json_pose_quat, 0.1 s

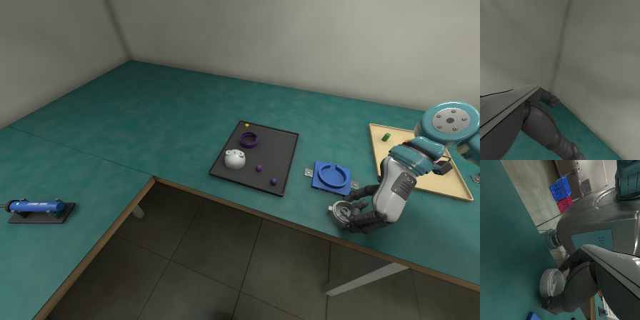R 426 -203 22, 13 43 -89, -95 31 1, 35, tips 15 10 125, 15 78 125, 6 44 73. L 531 153 432, 69 -45 -56, -57 -82 -4, 96, tips 15 12 123, 21 -106 124, 4 -106 125. Base. Camera 215 8 406, 66 7 -75, 10 -99 0
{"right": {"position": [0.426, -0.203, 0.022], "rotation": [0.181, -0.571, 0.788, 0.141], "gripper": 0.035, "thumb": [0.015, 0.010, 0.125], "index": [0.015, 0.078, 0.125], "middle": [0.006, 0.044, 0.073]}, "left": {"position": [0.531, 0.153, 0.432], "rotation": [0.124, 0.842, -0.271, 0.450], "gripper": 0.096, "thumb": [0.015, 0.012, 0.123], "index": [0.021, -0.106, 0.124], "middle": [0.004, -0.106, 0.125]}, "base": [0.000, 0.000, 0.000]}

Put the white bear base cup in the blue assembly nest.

{"right": {"position": [0.428, -0.203, 0.033], "gripper": 0.019, "thumb": [0.016, 0.023, 0.124], "index": [0.016, 0.066, 0.124], "middle": [0.006, 0.044, 0.070]}}
